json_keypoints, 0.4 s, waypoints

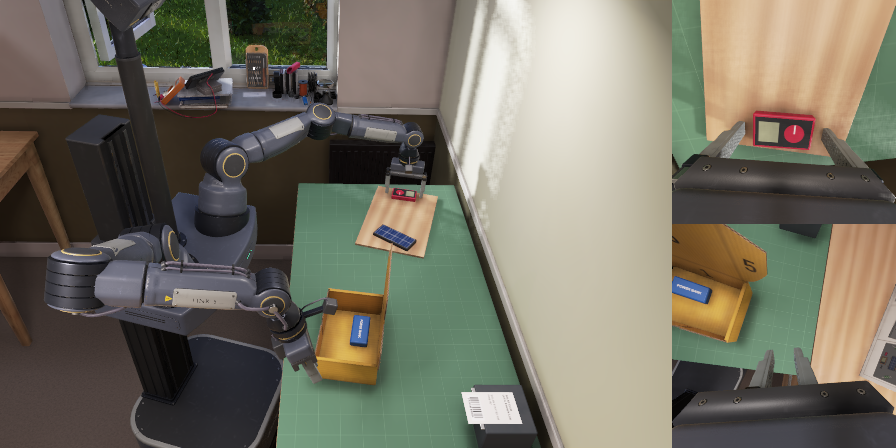R 494 -336 196, 34 4 -94, 50 -86 14, 28. L 543 585 31, 0 -2 -100, -100 -6 0, 110. Base. Camera 688 -942 1078, -19 76 -62, 96 27 2
{"right": {"points": [453.4, -340.4, 308.8, 482.4, -315.1, 192.6, 506.0, -355.9, 199.4]}, "left": {"points": [543.4, 588.2, 151.0, 478.2, 581.6, 31.3, 608.0, 589.3, 30.8]}, "base": [0.0, 0.0, 0.000]}

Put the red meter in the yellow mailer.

{"right": {"points": [453.2, -340.8, 308.8, 482.2, -315.4, 192.7, 505.8, -356.2, 199.5]}, "left": {"points": [543.5, 588.2, 142.0, 497.8, 583.2, 22.2, 588.6, 587.8, 21.8]}, "base": [0.0, -0.1, 0.000]}
